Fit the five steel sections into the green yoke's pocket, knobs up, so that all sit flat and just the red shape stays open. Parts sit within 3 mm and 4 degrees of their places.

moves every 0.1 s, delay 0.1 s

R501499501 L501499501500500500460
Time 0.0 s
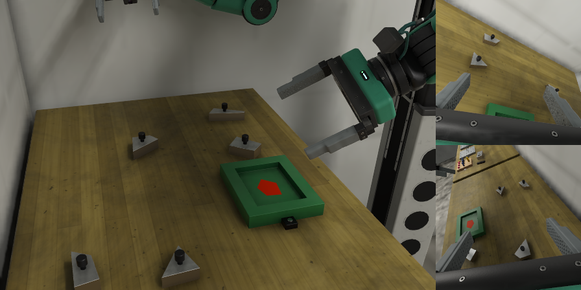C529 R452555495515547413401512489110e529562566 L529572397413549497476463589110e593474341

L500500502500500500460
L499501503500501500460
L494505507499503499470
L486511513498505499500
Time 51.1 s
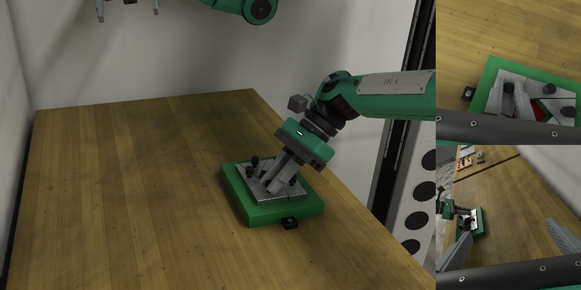C529 R452555495515548413401512489110e529562566 L525618421438574473459500591015e603539363

hold
hold
L501500501500500500513
hold
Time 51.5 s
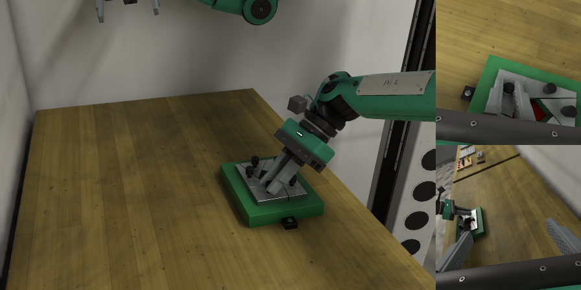C529 R452555495515548413401512489110e529562566 L525618421438574472459500591017e603540364

hold
hold
L501497500
L501494500
L504487502
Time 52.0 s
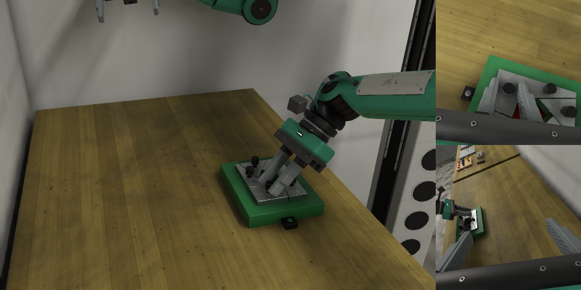C529 R452555495515548413401512489110e529562565 L525618421439574472459500591028e603540364

L508477505
L515468508
L523463511
L528463513500500500532
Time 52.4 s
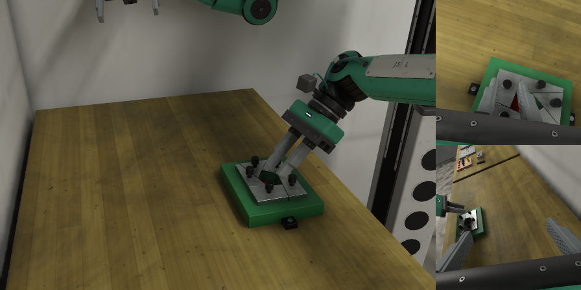C529 R452555495515548413401512489110e529562565 L529607423439574472459500591028e604536361

L529466513
L523473511
L515484508
L507492504
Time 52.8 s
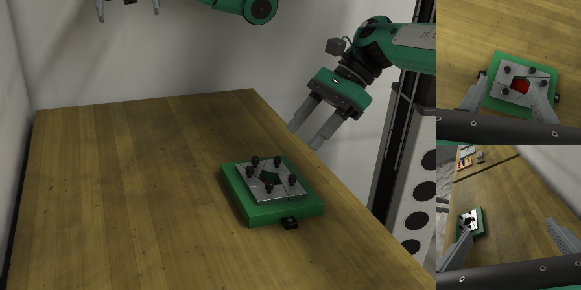C529 R453555495515548413401512489110e529562565 L540594428439574473459500591060e609532359

hold
hold
hold
hold
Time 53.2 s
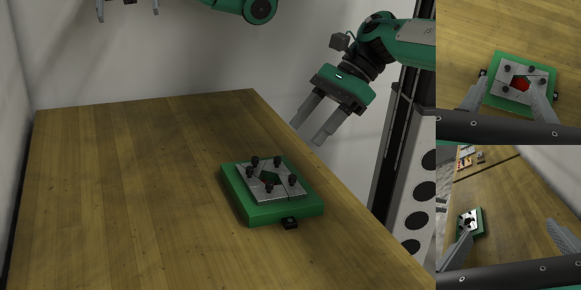C529 R452555495515548413401512489110e529562565 L541593428439574473459500591060e609532359

hold
hold
hold
hold
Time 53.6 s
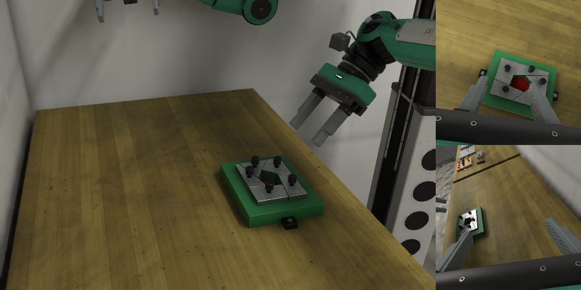C529 R452555495515548413401512489110e529562565 L541594428439574473459500591060e609532359

hold
hold
hold
hold
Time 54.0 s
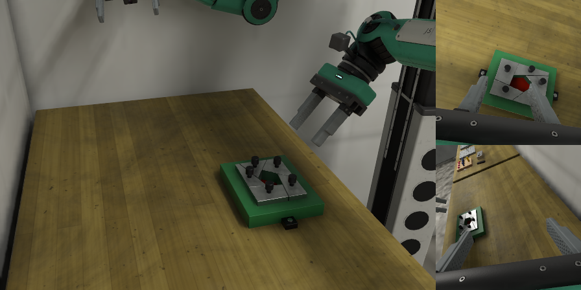C529 R452555495515548413401512489110e529562565 L541594428439574473459500591060e609532359

done
